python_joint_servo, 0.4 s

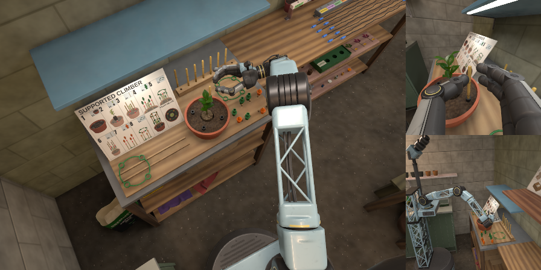R joints 23 69 -15 68 -98 -101 129, 841 -172 1072, 26 94 -20, 96 -26 2, 19, tips 0 -22 176, 30 14 177, 0 21 179, -30 107 169. Torso joints 638. Base. Camera 209 182 2051, 40 -16 -90, -44 -90 -3
arm.servo_j([0.408, 1.199, -0.262, 1.186, -1.715, -1.755, 2.249])
arm.gripper.move(0.019)
arm.move_thumb(0.000, -0.022, 0.176)
arm.move_index(0.030, 0.014, 0.177)
arm.move_middle(0.000, 0.021, 0.179)
arm.move_ring(-0.030, 0.107, 0.169)
torso.move(0.638)
base.move(0.000, 0.000, 0.000)

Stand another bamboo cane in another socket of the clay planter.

arm.servo_j([0.465, 1.242, -0.247, 1.145, -1.545, -1.602, 2.317])
arm.gripper.move(0.022)
arm.move_thumb(0.000, -0.024, 0.176)
arm.move_index(0.030, 0.021, 0.178)
arm.move_middle(0.000, 0.022, 0.179)
arm.move_ring(-0.030, 0.125, 0.158)
